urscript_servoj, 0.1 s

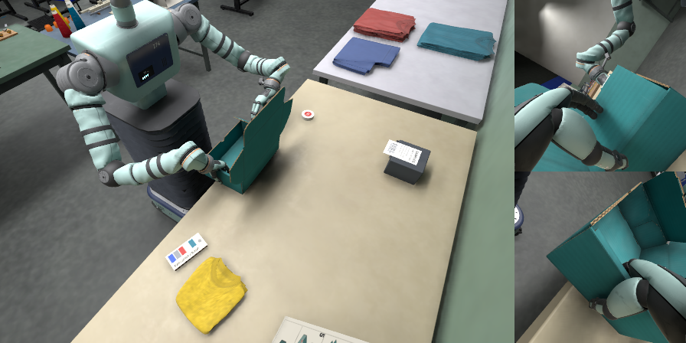R joints 35 31 -21 102 85 -101 -21, 491 -151 800, 21 -17 -96, 9 98 -15, 4, tips 12 38 103, 19 53 104, 3 56 103. L joints 37 36 -14 99 117 -86 -37, 493 115 899, 18 -41 -90, 4 91 -41, 64, tips 12 -1 105, 18 -77 105, 3 -78 105. Torso joints 217. Base. Camera 935 -530 1579, -36 49 -79, 84 55 -4
servoj([0.6024, 0.5396, -0.3595, 1.7776, 1.4904, -1.7616, -0.3614]) # right
rq_move(243) # right
set_thumb([0.012, 0.038, 0.103]) # right
set_index([0.019, 0.053, 0.104]) # right
set_middle([0.003, 0.056, 0.103]) # right
servoj([0.6379, 0.6306, -0.2458, 1.7294, 2.0394, -1.5003, -0.6429]) # left
rq_move(53) # left
set_thumb([0.012, -0.001, 0.105]) # left
set_index([0.018, -0.077, 0.105]) # left
set_middle([0.003, -0.078, 0.105]) # left
set_torso([0.217])
set_base([0.000, 0.000, 0.0000])

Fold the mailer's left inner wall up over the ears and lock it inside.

servoj([0.5973, 0.5332, -0.3643, 1.7587, 1.4754, -1.7547, -0.3793]) # right
rq_move(255) # right
set_thumb([0.017, 0.064, 0.087]) # right
set_index([0.017, 0.037, 0.097]) # right
set_middle([0.003, 0.052, 0.102]) # right
servoj([0.6637, 0.6091, -0.3045, 1.7330, 1.9230, -1.4801, -0.5954]) # left
rq_move(52) # left
set_thumb([0.013, -0.001, 0.104]) # left
set_index([0.018, -0.078, 0.106]) # left
set_middle([0.004, -0.078, 0.105]) # left
set_base([0.000, 0.000, -0.0002])
